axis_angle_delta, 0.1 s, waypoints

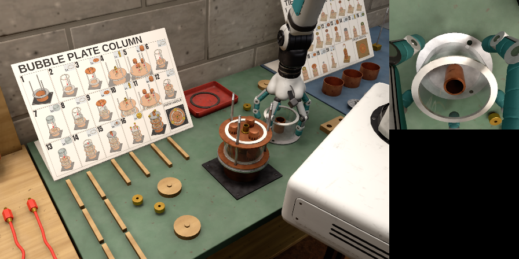R 417 -306 48, 0 0 -100, 96 -29 0, 118, tips 0 -69 147, 64 -21 147, 39 53 147, -39 53 147, -63 -21 147. Base. Camera 38 544 679, 51 -62 -60, -77 -64 0

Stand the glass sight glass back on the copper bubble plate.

position: 0.0 0.0 -0.3; rotation: -0.40 -0.33 0.85 0.4; gripper: 11.5; thumb: 0.0 0.3 0.0; index: -0.2 0.1 0.0; middle: -0.2 -0.2 0.0; ring: 0.2 -0.2 0.0; little: 0.2 0.1 0.0
base: 0.0 0.0 0.0
